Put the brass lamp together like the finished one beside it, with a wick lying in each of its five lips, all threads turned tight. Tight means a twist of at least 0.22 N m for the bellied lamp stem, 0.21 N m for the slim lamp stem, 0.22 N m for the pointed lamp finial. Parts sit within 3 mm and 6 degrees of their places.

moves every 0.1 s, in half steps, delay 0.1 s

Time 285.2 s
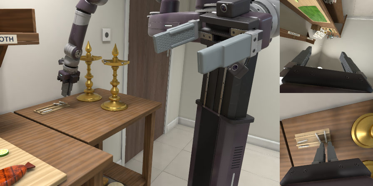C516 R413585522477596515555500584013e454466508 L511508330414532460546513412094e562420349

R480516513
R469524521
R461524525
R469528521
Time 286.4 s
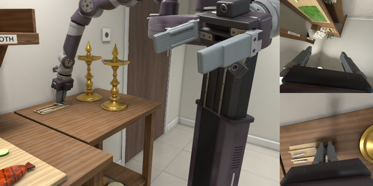C516 R403597528478596516555499584013e447479511 L511508330414532460546513412094e562420350

hold
R501498502498500501487
hold
hold
hold
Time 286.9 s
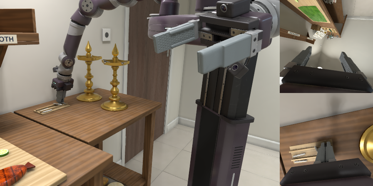C516 R403597528477596515555500584006e447479512 L511508330414532460546513412094e562420350

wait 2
R503474500500506500500
R503450500496514501500
R504434499490530500500
R507434500486546501500
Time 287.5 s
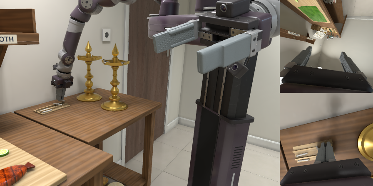C516 R403593528477596516557500582006e447474512 L511508330414532460546513412094e562420350

R507430500484556502500
R507432500484556499500
R507432500484556499500
R508432501484558499500
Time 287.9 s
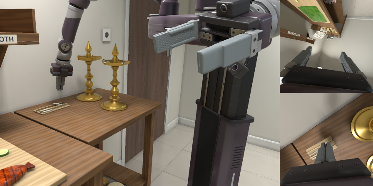C516 R403580528480597513581508559006e446460512 L511508330414532460546513412094e562420350

R508430504487558500500
R506430505487558500500
R506432505486558498500
R508432507486556498500
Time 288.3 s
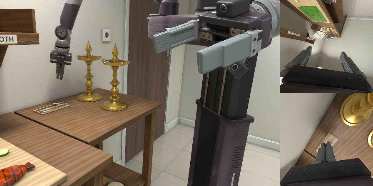C516 R404564529486598511598513516006e447447513 L511508330414532460546513412094e562420350

R509432508489556498500
R510432510490558497500
R511434511489558496500
R512434516489558496500
